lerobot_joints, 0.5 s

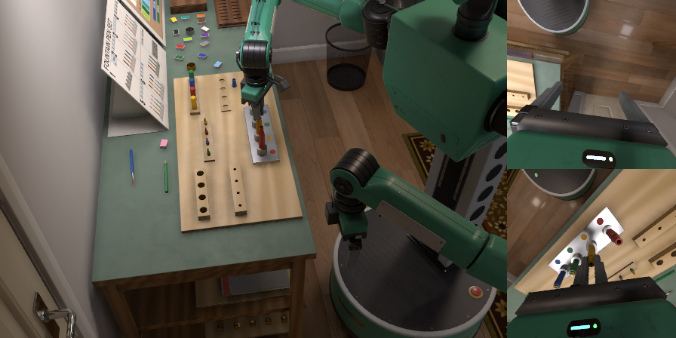R joints 75 80 -80 131 85 -88 108, 404 -368 130, -1 0 -100, 84 54 -1, 11. L joints 90 43 -77 111 -86 102 -136, 531 179 244, 0 0 -100, 42 91 0, 110. Torso joints 594. Base. Camera 1037 690 1230, -34 -59 -73, -85 53 -4
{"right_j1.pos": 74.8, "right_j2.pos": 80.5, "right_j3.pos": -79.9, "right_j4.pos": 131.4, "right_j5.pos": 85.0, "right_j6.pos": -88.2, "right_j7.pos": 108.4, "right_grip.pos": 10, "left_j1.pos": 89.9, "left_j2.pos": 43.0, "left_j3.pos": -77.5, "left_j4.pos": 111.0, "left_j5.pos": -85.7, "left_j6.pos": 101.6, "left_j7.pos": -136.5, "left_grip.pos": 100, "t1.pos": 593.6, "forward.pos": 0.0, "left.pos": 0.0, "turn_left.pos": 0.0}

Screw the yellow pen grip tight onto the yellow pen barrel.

{"right_j1.pos": 78.5, "right_j2.pos": 80.5, "right_j3.pos": -83.5, "right_j4.pos": 131.4, "right_j5.pos": 85.6, "right_j6.pos": -88.0, "right_j7.pos": 164.3, "right_grip.pos": 0, "left_j1.pos": 90.1, "left_j2.pos": 43.0, "left_j3.pos": -77.3, "left_j4.pos": 110.9, "left_j5.pos": -85.5, "left_j6.pos": 101.8, "left_j7.pos": -136.5, "left_grip.pos": 100, "t1.pos": 591.4, "forward.pos": 0.0, "left.pos": -0.1, "turn_left.pos": 0.0}
